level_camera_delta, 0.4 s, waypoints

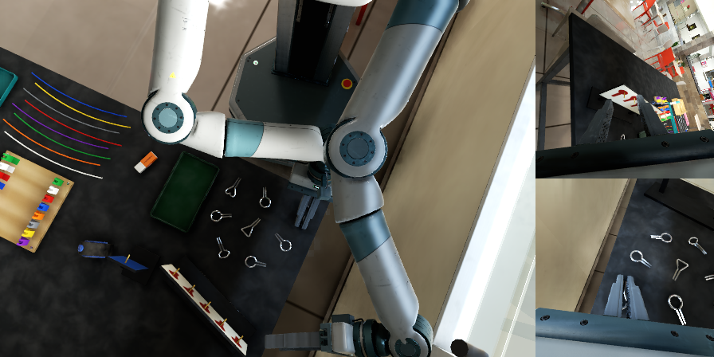R 103 1019 75, -18 80 -57, -95 0 31, 7. L 34 846 -181, -86 49 -13, -50 -82 27, 48. Camera 1036, 1 98 18, 100 -1 0

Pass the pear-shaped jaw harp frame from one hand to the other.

R474479502508509486493 L501500499
